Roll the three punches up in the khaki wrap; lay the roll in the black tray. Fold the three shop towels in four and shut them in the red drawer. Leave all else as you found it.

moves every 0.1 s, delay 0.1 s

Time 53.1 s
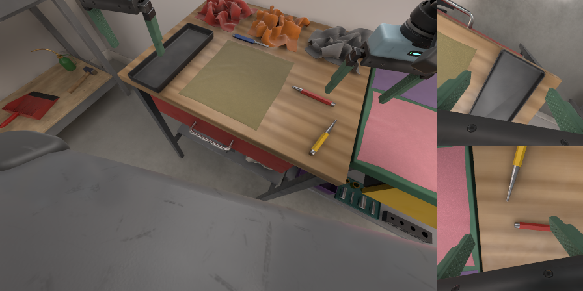C565 R580569313501600500403501525110e624525251 L453556338501600500403501525110e388513297 E515565

hold
E493490
E478465
E460436
E448418
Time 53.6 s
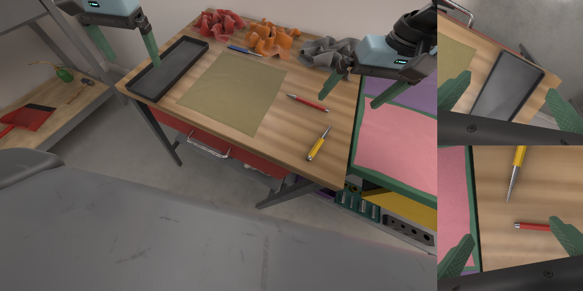C556 R572572318501600500401501514110e621528261 L443559330501600500401501515110e382516282 E509556

E450422
E465446
hold
hold
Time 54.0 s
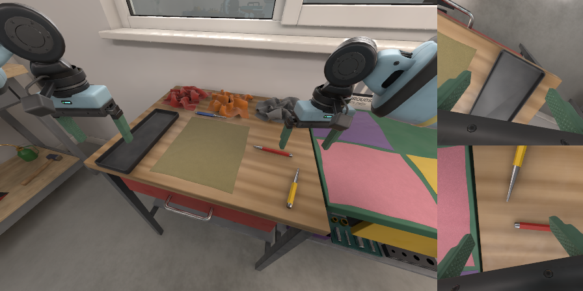C543 R558576325501600500400501500110e616533275 L429564317501600500400501501110e376521262 E500543

hold
hold
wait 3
B502503498
B505507494
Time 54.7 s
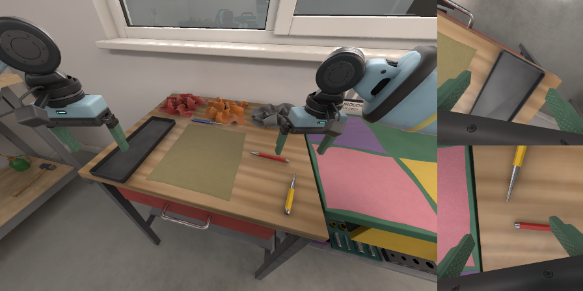C542 R558577325501600500400501499110e615533275 L428564317501600500400501500110e375521261 E500542

B509513490
B512519486
B516524482
B519528478
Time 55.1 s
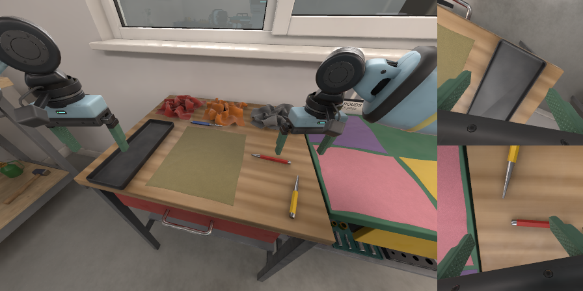C542 R558577325501600500400501499110e615533275 L428564317501600500400501500110e375521261 E500542

B521531476
B522533474
B523534473
B524535472
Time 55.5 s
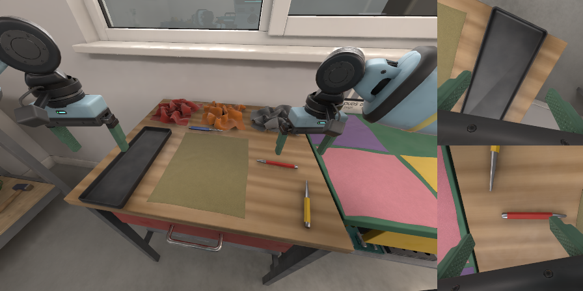C542 R558577325501600500400501499110e615533275 L428564317501600500400501500110e375521261 E500542

B524535472
B523533473
B522531476
B519528478
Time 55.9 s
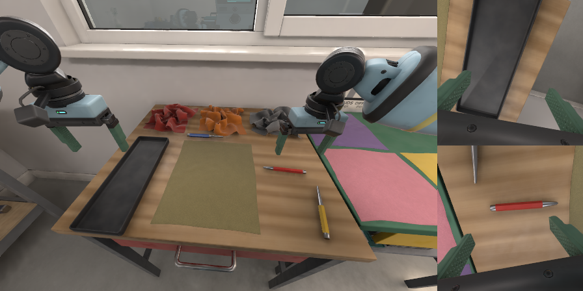C542 R558577325501600500400501499110e615533275 L428564317501600500400501500110e375521261 E500542

B516524481
B513520484
B510515488
B506509493
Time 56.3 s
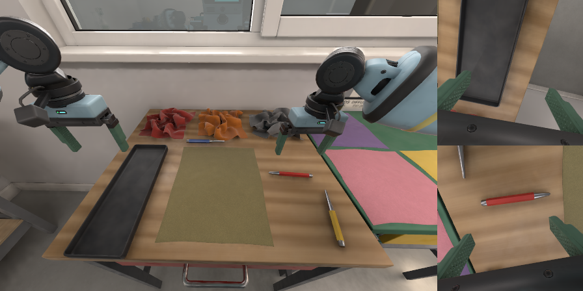C542 R558577325501600500400501499110e615533275 L428565317501600500400501500110e376521261 E500542

hold
hold
hold
hold
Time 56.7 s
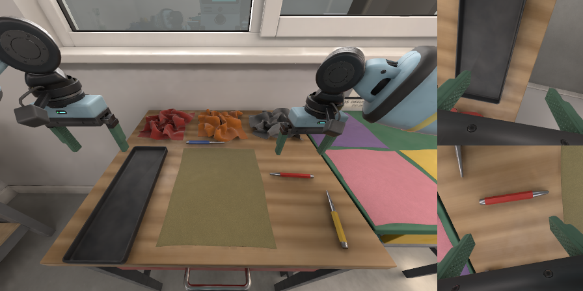C542 R558577325501600500400501499110e615533275 L428564317501600500400501500110e375521261 E500542

hold
hold
hold
R500501499500496500497 L505502503500504500497
R500501498500492500492 L510503506500508500492
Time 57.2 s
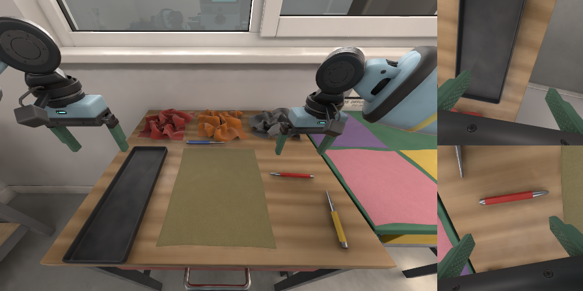C542 R558577325501600500400501499110e615533275 L428564317501600500400501501110e376521261 E500542

R500502498500490500500 L513504508500510500500
R500502498500489500495 L515505509500512500494
R499502498500488500500 L516506511500513500500
R499502497500487500494 L518506512500514500494
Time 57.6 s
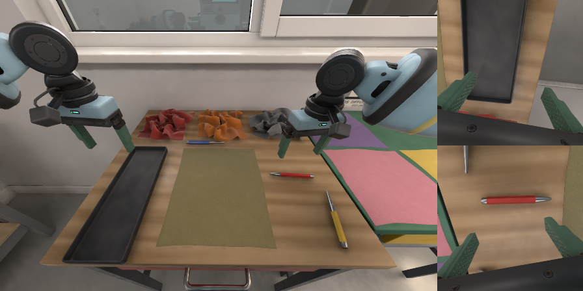C542 R558577324501600500402501483097e616534275 L434566321501600500402501517096e381522267 E500542

R500503497500486500500 L519506512500515500500
R500503497500484500494 L520507512500517500493
R499503496500483500500 L521507513500517500500
R499503496500483500493 L522507514501517500493e520498515
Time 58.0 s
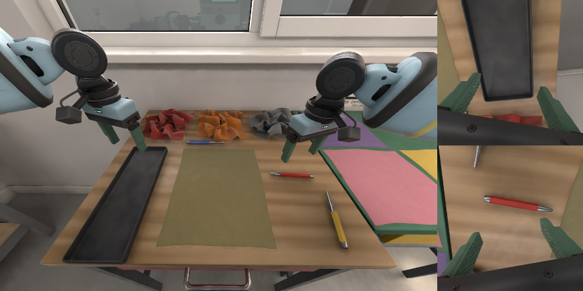C542 R557579323501600500408501461085e616535275 L443569326501600500408501540083e388523274 E500542

R500503497500483500500 L523508515501518500500
R500504496500483500493 L523507515500519500493
R499504496500482500500e503501498 L523508515500519500500
R499503496500482500493e501499499 L523508515500519500493
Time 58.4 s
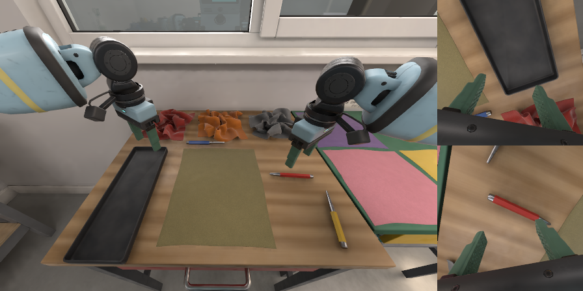C542 R557580321501600500421501438071e617536274 L453573332500600500423501564069e398524280 E500542

R499503496500482500500e501500499 L523508514500519500500
R499503497500482501494 L524507515501519500493
R500504496500482500500 L523509514500518500500
R500503496500483500494 L522507514500518500494
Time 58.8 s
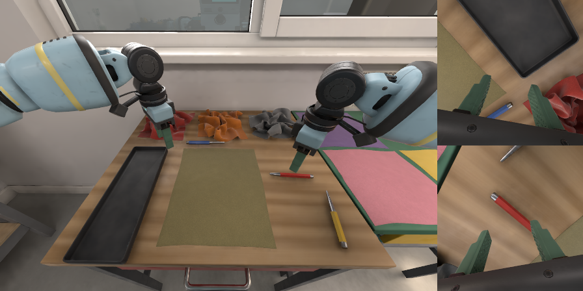C542 R557582319500600500442500419058e618537273 L463576339500600500445500583055e409526286 E500542

R499503496500484500500 L521507513500518500500
R499503497500484500494 L521507513501517500494
R500503497500484500500 L520507513501516500500
R500503497500485500496 L519507512500515500495
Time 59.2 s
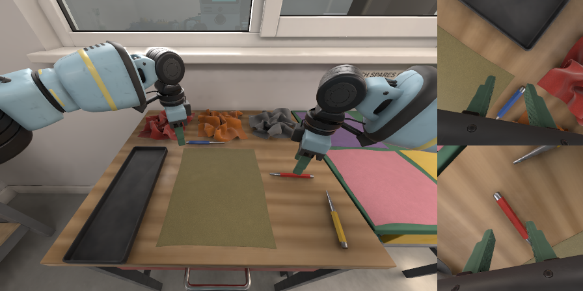C542 R557583317500600500467500406046e619538273 L474580345500600500472500596043e420529290 E500542

R499502498500487500500 L518505511500514500500
R499502498500488500496 L516505510501513500496
R499502497500489500500e501498499 L514505509501511500500
R500502498500491500500 L512504508500510500500
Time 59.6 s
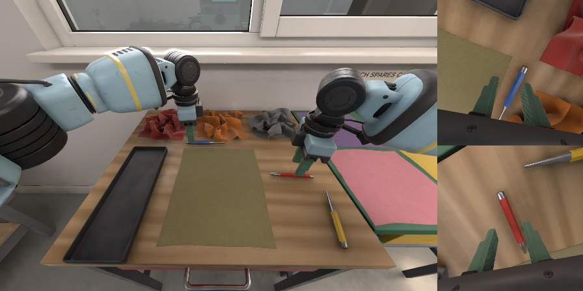C542 R556584317500600500483500401038e619538273 L480582349500600500489500599034e429531292 E500542

R500501498500492500500 L510503507500508500500
R500501498500494500500 L508503505500506500500
R500501499500497500500 L505501503
R500500500500499500497 L502500501500501500497
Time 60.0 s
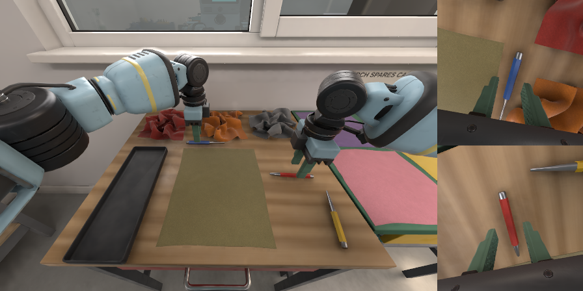C542 R556584316500600500494500400038e619538272 L484583352500600500500500600034e435532292 E500542

R500500500500500500497 L500500500500500500497
hold
hold
hold
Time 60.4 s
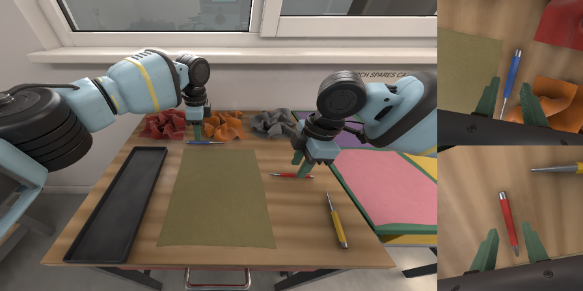C542 R556585316500600500494500400035e619538272 L484583352500600500500500600031e435532292 E500542

R500503500 L499503500
R500506500 L499507501
R500509500 L500509501e500502500
R500510500500501500497 L501510501500501500497e500500499
R500510500 L501510500e500502500
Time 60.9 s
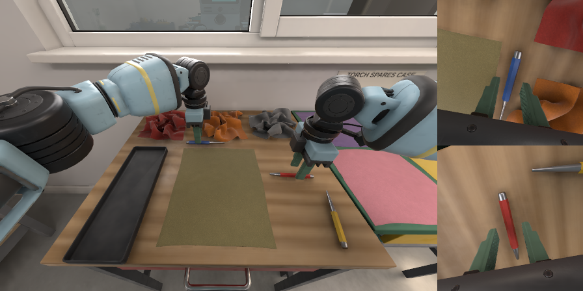C542 R556587316500600500494500400035e619540272 L484586352500600500500500600030e435533292 E500542

R500509500 L500510500e499505500
R500508500 L499509501
R500506500500501500500 L499506501
R500503500 L500503500
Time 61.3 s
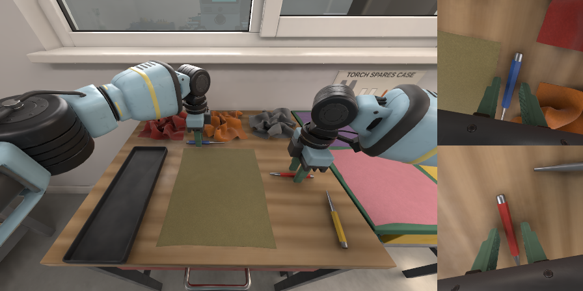C542 R556591316500600500492500400032e620541272 L484590353500600500501500600028e435535293 E500542

hold
hold
R500500500500500500490 L500500500500500500491
hold
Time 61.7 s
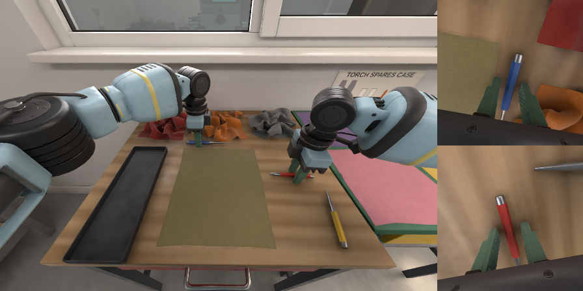C542 R556592316500600500492500400027e620541272 L484591352500600500501500600020e435535293 E500542

hold
hold
R500500500500500500487 L500500500500500500490
hold
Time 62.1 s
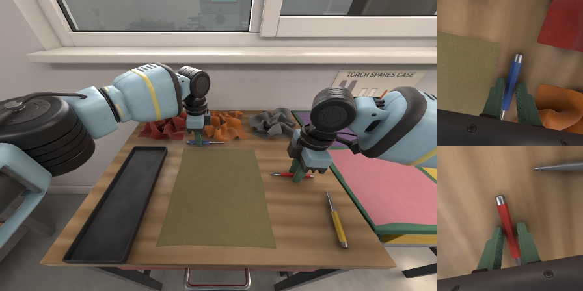C542 R556592316500600500492500400015e620541272 L484591352500600500501500600013e435535293 E500542

hold
hold
R500500500500500500493 L500500500500500500493
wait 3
R500496500 L500495500
R499491500 L500490499
R499487499 L500486498
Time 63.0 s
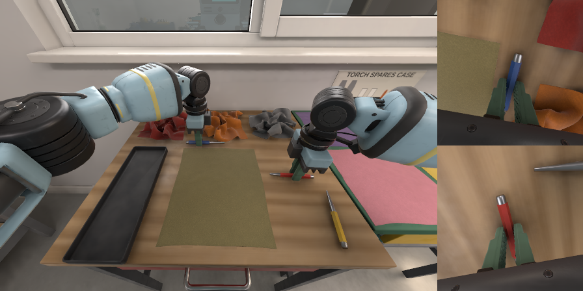C542 R556591316500600500492500400013e619541272 L484589352500600500501500600013e435534292 E500542

R500486499 L500485498
R500486499 L500487498
R499487499 L500491496
R499489499 L501495492
